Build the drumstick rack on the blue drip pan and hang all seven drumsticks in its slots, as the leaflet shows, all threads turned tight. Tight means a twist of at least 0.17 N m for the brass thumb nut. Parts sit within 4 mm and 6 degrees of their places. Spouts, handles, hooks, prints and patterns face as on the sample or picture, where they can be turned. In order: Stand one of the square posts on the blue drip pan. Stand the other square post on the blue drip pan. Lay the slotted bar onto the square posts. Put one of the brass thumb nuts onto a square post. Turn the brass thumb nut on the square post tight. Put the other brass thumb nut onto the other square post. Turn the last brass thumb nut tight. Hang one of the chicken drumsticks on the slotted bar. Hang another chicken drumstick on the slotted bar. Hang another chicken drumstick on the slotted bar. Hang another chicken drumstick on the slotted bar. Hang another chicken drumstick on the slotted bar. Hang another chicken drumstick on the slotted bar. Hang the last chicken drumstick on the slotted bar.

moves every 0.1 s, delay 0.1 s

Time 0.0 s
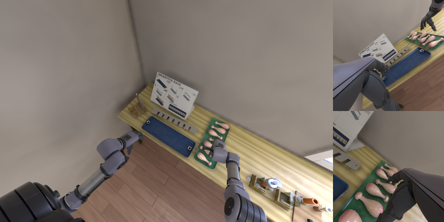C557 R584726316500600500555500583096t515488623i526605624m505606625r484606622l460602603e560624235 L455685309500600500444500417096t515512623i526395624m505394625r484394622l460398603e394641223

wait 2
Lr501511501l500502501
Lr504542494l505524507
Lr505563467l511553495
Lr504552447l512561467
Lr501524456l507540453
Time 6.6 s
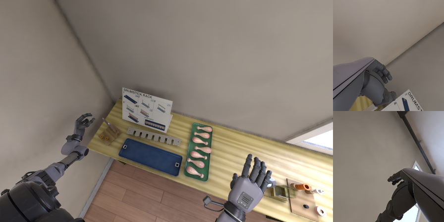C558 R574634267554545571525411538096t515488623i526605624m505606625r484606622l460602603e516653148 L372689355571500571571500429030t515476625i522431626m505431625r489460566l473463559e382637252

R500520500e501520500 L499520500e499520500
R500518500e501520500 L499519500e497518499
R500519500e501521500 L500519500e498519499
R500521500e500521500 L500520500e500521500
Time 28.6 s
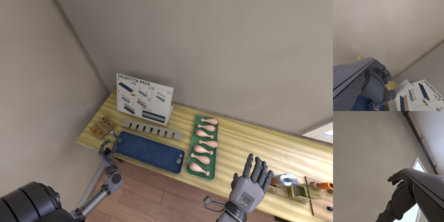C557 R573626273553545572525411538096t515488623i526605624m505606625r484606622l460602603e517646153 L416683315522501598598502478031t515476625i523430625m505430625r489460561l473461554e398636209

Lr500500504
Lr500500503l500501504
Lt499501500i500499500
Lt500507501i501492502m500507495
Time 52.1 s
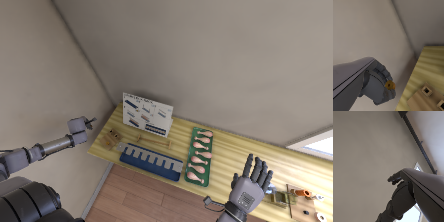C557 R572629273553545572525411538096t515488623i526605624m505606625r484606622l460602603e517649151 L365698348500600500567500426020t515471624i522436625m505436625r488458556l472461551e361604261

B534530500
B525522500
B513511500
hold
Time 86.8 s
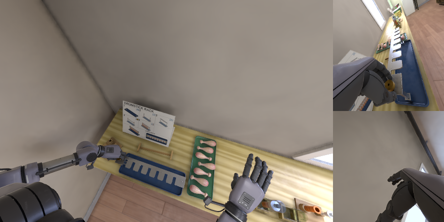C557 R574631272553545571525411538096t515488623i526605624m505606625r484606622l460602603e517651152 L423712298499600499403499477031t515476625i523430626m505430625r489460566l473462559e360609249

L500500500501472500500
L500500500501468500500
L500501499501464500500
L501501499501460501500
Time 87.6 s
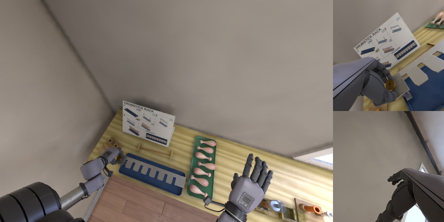C557 R574631272554545571525411538096t515488623i526605624m505606625r484606622l460602603e517651152 L423712298500600498477498403031t515476625i523430626m505430625r489460566l473462559e378627214

L500500500501446502500
L500500500500445502500
L501500500500446501500
L500500500500445501500
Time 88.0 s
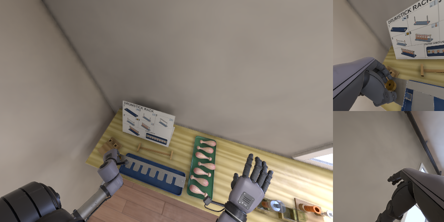C557 R574631272554545571525411538096t515488623i526605624m505606625r484606622l460602603e517651152 L423712298501600499555499416031t515476625i523430626m505430625r489460566l473462559e400640208

L501500500499445502500
L501500500499448502500
L501500500499455501500
L500499499499464501500
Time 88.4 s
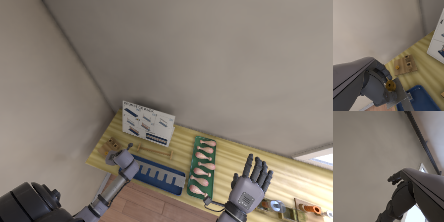C557 R574631272554545571525411538096t515488623i526605624m505606625r484606622l460602603e517651152 L423712298501600500598499482031t515476625i523430626m505430625r489460566l473462559e416650219

L500499500498480501500
L500500500499494501500
hold
L500500499499500500500
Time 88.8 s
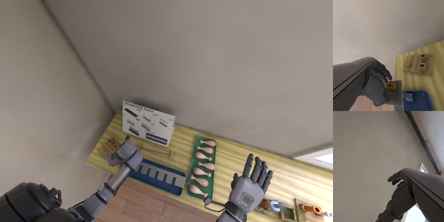C557 R574631272553545571525411538096t515488623i526605624m505606625r484606622l460602603e517651152 L423712298500600500599500515031t515476625i523430626m505430625r489460566l473462559e418653227

hold
hold
hold
hold
L500501500
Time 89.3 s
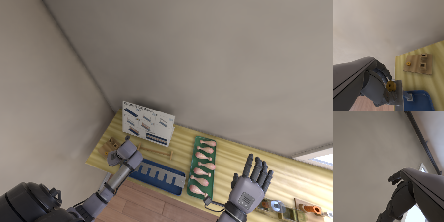C557 R574631272553545571525411538096t515488623i526605624m505606625r484606622l460602603e517651152 L423712298500600499599500515031t515476625i523430626m505430625r489460566l473462559e418653228

hold
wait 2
L501500500t500496500i500505500m500503500
L501500501501501500500t500494500i499506500m500505500
L500500501501502500500i499507500m500505500
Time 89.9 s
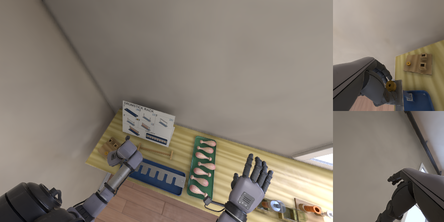C557 R574631272553545571525411538096t515488623i526605624m505606625r484606622l460602603e517651152 L423712298500600499599500515030t515476625i522431626m505431625r489460566l473462559e418653228

L500499500501502500500t500495500i500505500m500505500
L500499500500505500500t501494498i500505498m500502499
L500500500500510500500t502481494i499510497m500507497r500500498l500500498
L500500500500518500500t503471489i499514495m500511495r500500497
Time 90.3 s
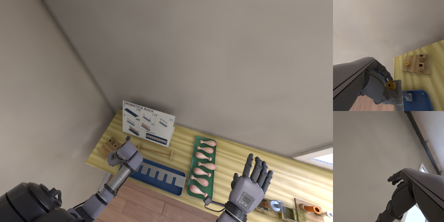C557 R574631272553545571525411538096t515488623i526605624m505606625r484606622l460602603e517651152 L423712298500600500599500511022t515473625i522436626m505436626r489460566l473462559e418653226

L500500500500529500500t503469487i499516494m500513494l500500497
L499500500500539500500t503468486i499518493m500514493r500500497
L499500500501546500500t503467485i498519493m500515493r500500497l500500498
L500499499501542500500l500500498
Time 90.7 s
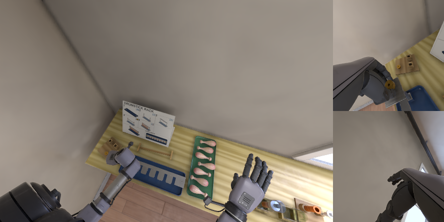C557 R574631272553545571525411538096t515488623i526605624m505606625r484606622l460602603e517651152 L423712298500600500596500470018t515470624i522436625m505436625r489460563l473462556e415650217

L500499499500528500500r500500497l500500498
L500499501500519499500t503469487i499517494m500514494l500499498
L500499501501517499500t503471488i499516494m500513494r500499497l500499498
L499499500501516500500t503473490i499515495m500512495l500499498
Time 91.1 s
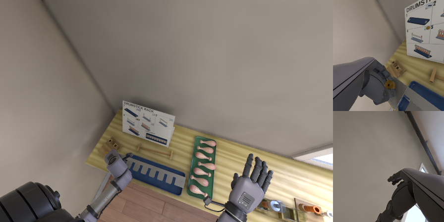C557 R574631272553545571525411538096t515488623i526605624m505606625r484606622l460602603e517651152 L423712298500600500571500430018t515469624i522436625m505436625r489460559l473462554e407644209

L499499499500516500500t502477492i499513496m500510496r500499498l500499498
L500500500500524500500t502476491i499514495m500511495r500499499
L499500501500537500500t502479492i499512496m500509496r500499499l500499499
L499499500500546500500t502477492i499513496m500510496r500499499
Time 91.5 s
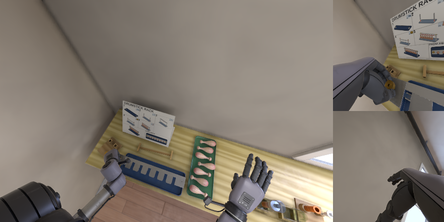C557 R574631272553545571525411538096t515488623i526605624m505606625r484606622l460602603e517651152 L424712298500600500548500412019t515470624i522436625m505436625r488459557l472460552e400640207

L499499500500549499500t503475490i499514495m500511495r500499499
L500500500500549499500t503471488i499516494m500513494
L499499500500549499500t503470488r500499500
L499499500500547499500t504469487i499517494m500514494
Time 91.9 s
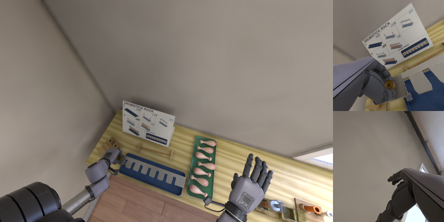C557 R574631272553545571525411538096t515488623i526605624m505606625r484606622l460602603e517651152 L424712298499600500479500402019t515470624i522436625m505436624r488457556l472460551e380628213

L499499500500542500500t504468486
L500499500500540500500
L500499501499539500500t503469487
L500499501499538500500
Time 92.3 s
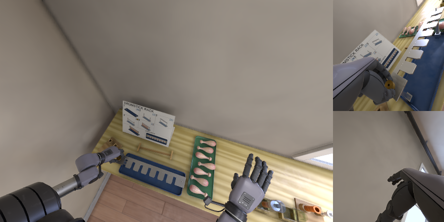C557 R574631272553545571525411538096t515488623i526605624m505606625r484606622l460602603e517651152 L423712298500600501423500436018t515470624i522436625m505436625r488457556l472460551e365617230

L500500500499538500500t503471488i499516494m500513494
L500499500499542500500t503472489i499515495m500512495
L500499500499544500500t503473490
L501499500499547500500t503474490
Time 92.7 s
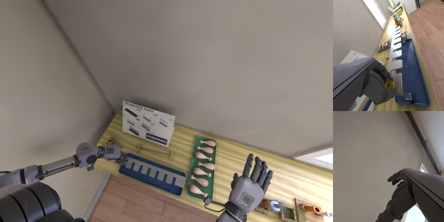C557 R574631272554545571525411538096t515488623i526605624m505606625r484606622l460602603e517651152 L423712298499600501401499489018t515470624i522436625m505436625r488457556l472460551e361609251

L501499500499549500500i499514495
L501499500499548500500m500511495
L500499500499549500500
L500499500499550501500
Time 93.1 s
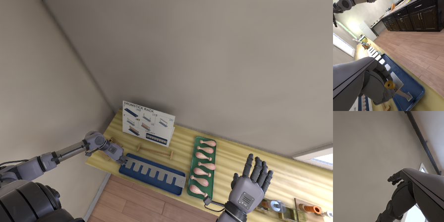C557 R574631272554545571525411538096t515488623i526605624m505606625r484606622l460602603e517651152 L423712298500600502418499557019t515470624i522436625m505436625r488457556l472460551e368619258

L501499500499548501500
L501498500499540501500
L501498500499531501500
L500499500499517501500
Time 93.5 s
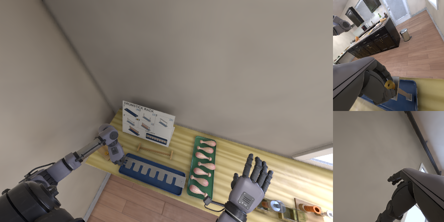C557 R574631272554545571525411538096t515488623i526605624m505606625r484606622l460602603e517651152 L423712298501600501473499596019t515470624i522436625m505436625r488457556l472460551e384636257

hold
hold
Lt503477492i499513496m500510496
Lt503482494i499510497m500508497
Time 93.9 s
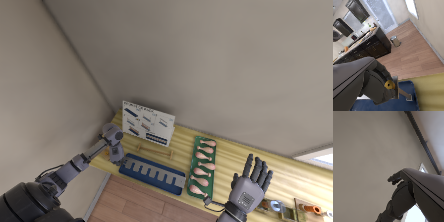C557 R574631272554545571525411538096t515488623i526605624m505606625r484606622l460602603e517651152 L423712298501600500487500599019t515470624i522436625m505436625r488457556l472460551e389640256

hold
L500498501
Lt502481494i499511497
L500498500t502479493i499512496m500509496
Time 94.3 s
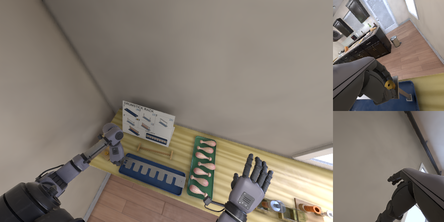C557 R574631272553545571525411538096t515488623i526605624m505606625r484606622l460602603e517651152 L423712298500600500487500599019t515470624i522436625m505436625r488457556l472460551e389640256

L500498500t502477492i499513496m500510496
hold
Lt502479493i499512496
L500499500500499500500t501490497i500506498m500505498
Lt501500500i500499500m500500501
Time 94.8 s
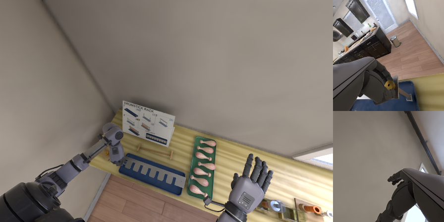C557 R574631272553545571525411538096t515488623i526605624m505606625r484606622l460602603e517651152 L423712298500600500487500599019t515470624i522436625m505436625r488457556l472460551e389640256

L500499500500496500500t500501500m500499500
L500499500500493500500i500499500
L500500500500483500500t500500499i500499500m500499499
L500500500500471500500t500501500i500498500m500498500
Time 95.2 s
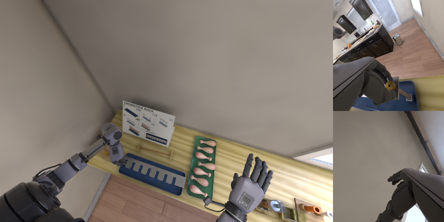C557 R574631272553545571525411538096t515488623i526605624m505606625r484606622l460602603e517651152 L423712298500600500478500598023t515473624i522435626m505434625r488457556l472460551e387638256

L499500500500460500500t500504500i500496500m500495500
L499500500500450500500i500496500m500497500
L500500500500446499500
L500500500500445499500t500501500r500502504l500501503
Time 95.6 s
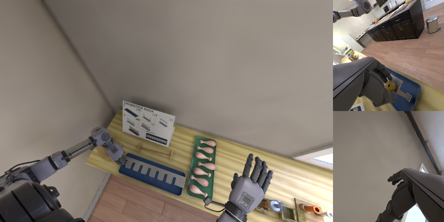C557 R574631272553545571525411538096t515488623i526605624m505606625r484606622l460602603e517651152 L423712298499600500425499566031t515476624i522430626m505430625r488457556l472460551e373625258

L500500500501446499500r500501505l500501504
L500500500501449499500r500501505l500501504
L500500499501455499500r500501505l500501505
L501500499501464499500r500501505
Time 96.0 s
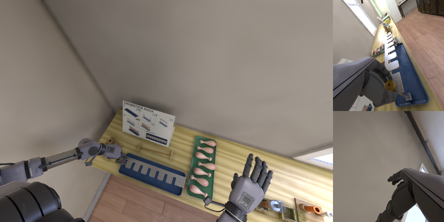C557 R574631272553545571525411538096t515488623i526605624m505606625r484606622l460602603e517651152 L423712298499600499400499493031t515476624i523430626m505430625r488458561l473461555e361609255

L501500500501470499500r500501504l500501503
L500500500501472500500l500501502
L501500500501471500500
L501500500501466500500
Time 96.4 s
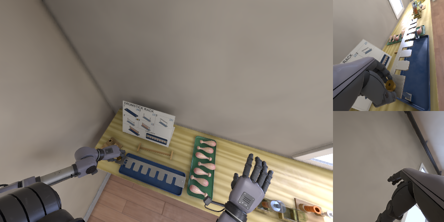C557 R574631272553545571525411538096t515488623i526605624m505606625r484606622l460602603e517651152 L423712298500600499414499450031t515476624i523430626m505430625r489460566l473462559e362612240

L500500500501462500500
L500500499501458500500
L501501499501455500500
L501501500501451501500
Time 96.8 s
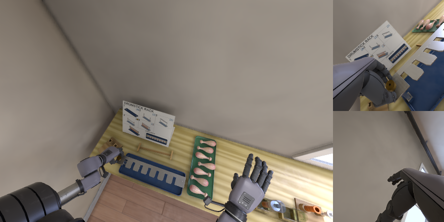C557 R574631272553545571525411538096t515488623i526605624m505606625r484606622l460602603e517651152 L423712298500600499456499410031t515476624i523430626m505430625r489460566l473463560e371622221

L501500501501448501500
L500500501501445501500
L500500500500445501500
L501500500500446501500
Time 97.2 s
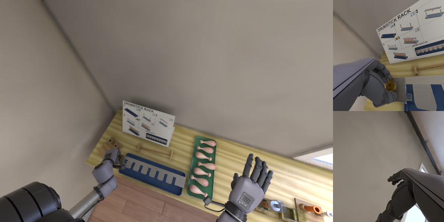C557 R574631272554545571525411538096t515488623i526605624m505606625r484606622l460602603e517651152 L423712298501600500533500406031t515476624i523430626m505430625r489460566l473463560e391635208

L501500500500446501500
L501500500500445501500
L500500500499444501500
L500499500499449501500
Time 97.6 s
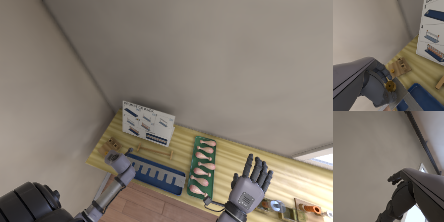C557 R574631272554545571525411538096t515488623i526605624m505606625r484606622l460602603e517651152 L423712298501600501592499460031t515476624i523430626m505430625r489460566l473463560e411647213

L501499500499457501500
L501499499499469501500
L500499500499485501500
L500500500
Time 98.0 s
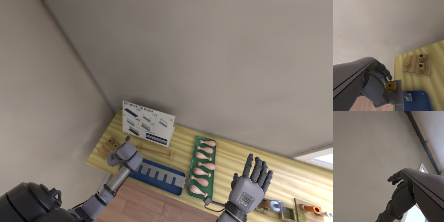C557 R574631272554545571525411538096t515488623i526605624m505606625r484606622l460602603e517651152 L423712298500600501599500515031t515476624i523430626m505430625r489460566l473463560e418653226

hold
hold
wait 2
L500501500
hold
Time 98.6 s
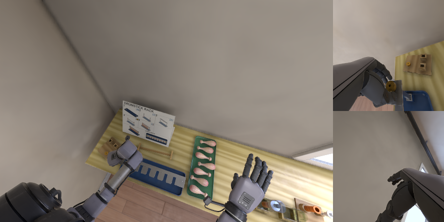C557 R574631272553545571525411538096t515488623i526605624m505606625r484606622l460602603e517651152 L423712298500600500599500516031t515476624i523430626m505430625r489460566l473463560e418653227

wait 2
Lt500498500i500504499m500502500
L500500500500501499500t500495500i499506499m500504500
L500500501500502499500m500504500
L500500501500502500500t500496500i500504500m500505500
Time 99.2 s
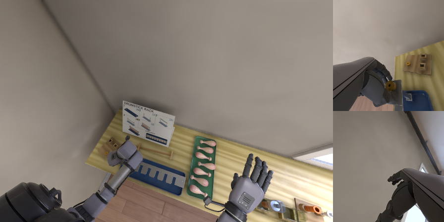C557 R574631272553545571525411538096t515488623i526605624m505606625r484606622l460602603e517651152 L423712298500600500599500515027t515475624i522433625m505432625r489460566l473463560e418653227

L500500500500504500500t500501500i500499500m500505500
L500500499500509500500t501493498i500502499m500503499l500500499
L500501500500516500500t502482495i499507498m500506497r500500497l500500498
L500501500500527500500t502480494i499508498m500506497l500500497
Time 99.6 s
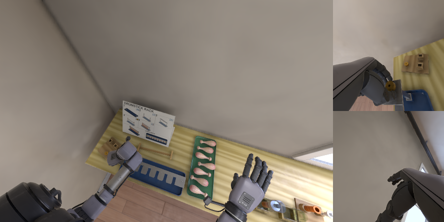C557 R574631272553545571525411538096t515488623i526605624m505606625r484606622l460602603e517651152 L423712298500600500600500507023t515473624i522435625m505436625r489460566l473463559e418652226

L499500500500536500500m500507497r500500497
L499500499501542500500t501479493i499510497m500510496r500500497l500500498
L500500500501544500500t501476491i499512496m500511495l500500498
L500500499501546500500t502473489i499514495m500513494r500500497l500500498
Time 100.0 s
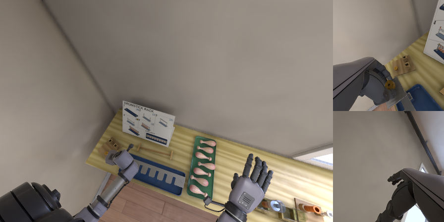C557 R574631272553545571525411538096t515488623i526605624m505606625r484606622l460602603e517651152 L423712299500600500591500458019t516470624i522436625m505436625r489459562l473463556e413648215

L500500500501546499500t503470487i499515495m500515493r500499497l500500498
L499500500500546499500t503469487i499516495l500499498
L499500500500546500500r500499497l500499498
L499500500501546499500m500516493r500499498l500499498
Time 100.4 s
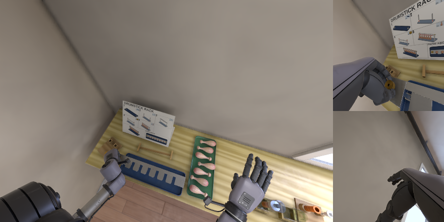C557 R574631272553545571525411538096t515488623i526605624m505606625r484606622l460602603e517651152 L423712298500600499544500410018t515469623i522436625m505436625r488459558l473462554e398639207

L499500500500545499500
L499500500500545499500
L500500500500545499500t503469486r500499499l500499499
L499500500500544499500
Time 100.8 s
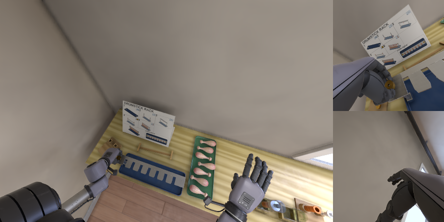C557 R574631272553545571525411538096t515488623i526605624m505606625r484606622l460602603e517651152 L423712298500600500476500403018t515470624i522436625m505436625r488458556l473461552e379627214

L499500500500542499500
L499499501500535500500
L500499501500529500500
L500500500499524500500
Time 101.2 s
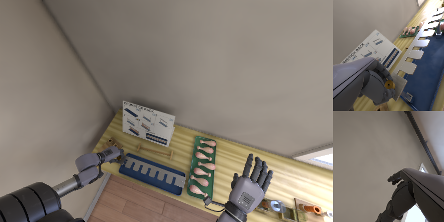C557 R574631272553545571525411538096t515488623i526605624m505606625r484606622l460602603e517651152 L423712298500600501425501434018t515469623i522436625m505436625r488457556l472461551e366618229

L500500500499519500500
L500499500499517500500
L500499500499517500500
L500500501499518500500
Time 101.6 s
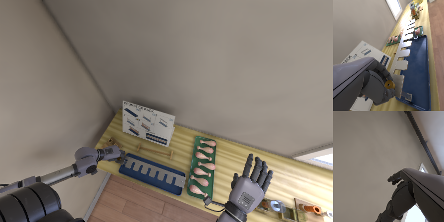C557 R574631272554545571525411538096t515488623i526605624m505606625r484606622l460602603e517651152 L423712298500600500407500463018t515469623i522436625m505436625r488457556l472461551e361611244

L500500501500517500500
L500499500500517500500
L500499500499517500500
L500499501500517500500
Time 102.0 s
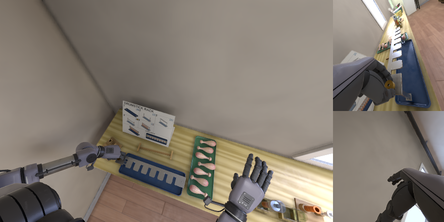C557 R574631272554545571525411538096t515488623i526605624m505606625r484606622l460602603e517651152 L423712298500600500401500485018t515469623i522436625m505436625r488457556l472461551e360609251

L500499500500516500500t502470487i499516494l500499499
L500499500500512500500
L501499501500508500500
L501499500500506500500
